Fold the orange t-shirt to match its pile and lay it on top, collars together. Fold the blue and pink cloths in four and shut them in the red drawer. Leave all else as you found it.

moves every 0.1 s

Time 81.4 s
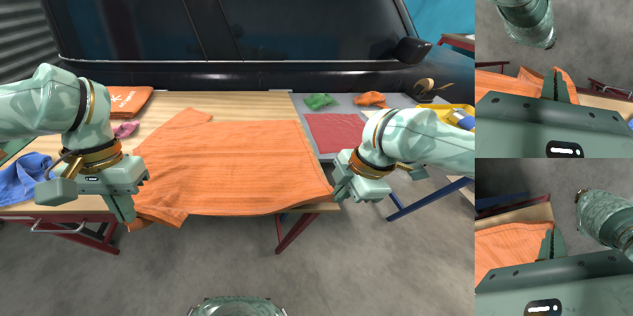C549 R564598299500600498499498400003e627550265 L446581280499594466400500501004e377534277 E500549

R500505478494500500500 L501511476493499500500
R500505476494500500500 L500511476493500500500
R500505476493500500500 L500511476493500499500
R500505476493500500500 L500511476493500500500
R500505476494500500500 L500512476492500500500
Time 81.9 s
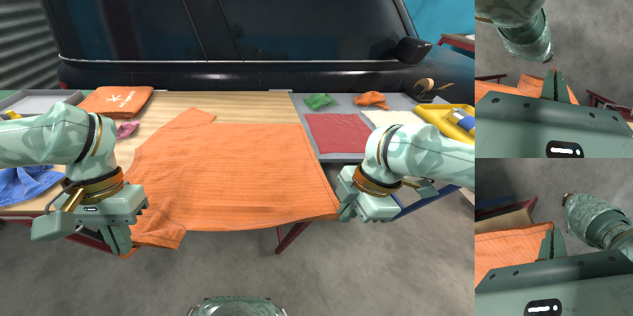C549 R564601287500599487499487401003e629550262 L446587267499589455400500501004e375538275 E500549

R501504478495500500500 L500511478493500500500
R501502486496500500500 L500506486496500500500
L500502494
R500500499
hold
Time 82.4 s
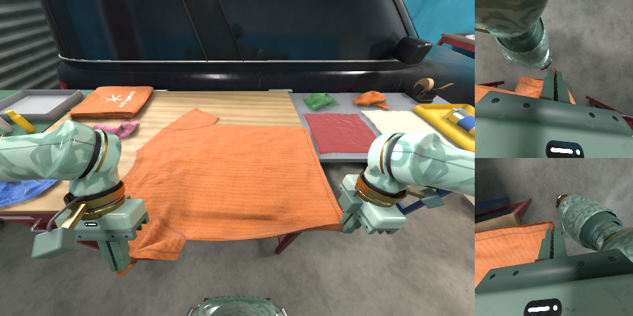C549 R564602282500598482499482402003e630550260 L446590262499587450400500501004e375541274 E500549

hold
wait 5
R499500500 L500500494499500500500
R498500501 L500500492498500500500
hold
hold
